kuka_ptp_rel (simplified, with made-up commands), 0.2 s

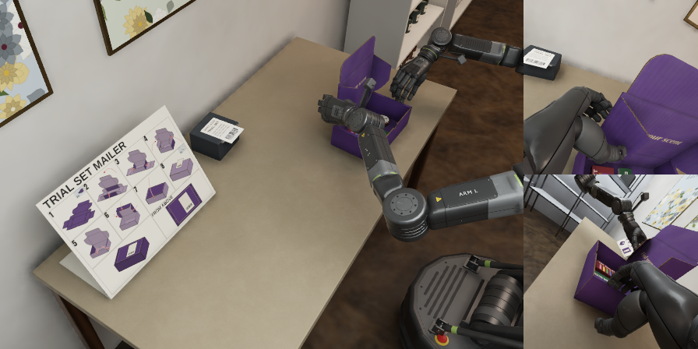R joints 54 45 -46 75 120 -69 -75, 526 -186 72, 6 44 -90, 10 89 44, 60, tips 15 9 124, 21 84 126, 4 85 126, -13 84 122, -27 87 109. L joints 69 39 -70 91 39 -31 105, 645 64 156, 26 -83 -50, -95 -30 0, 54, tips 14 -8 124, 21 -76 125, 4 -76 126, -13 -77 122, -27 -79 110. Torso joints 244. Base. Camera 124 1159 1089, 41 -55 -73, -80 -60 0

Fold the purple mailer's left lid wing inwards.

R: GRIP(57.5)
L: PTP_REL {A1 1.53, A2 0.05, A3 -1.83, A4 -1.31, A5 4.17, A6 2.29, A7 -3.36}
L: GRIP(43.1)
L: SET_index({index_x 0.0, index_y 5.8, index_z 0.1})
L: SET_middle({middle_x 0.0, middle_y 5.8, middle_z 0.1})
L: SET_ring({ring_x 0.0, ring_y 5.8, ring_z 0.1})
L: SET_little({little_x 0.1, little_y 4.6, little_z 0.2})
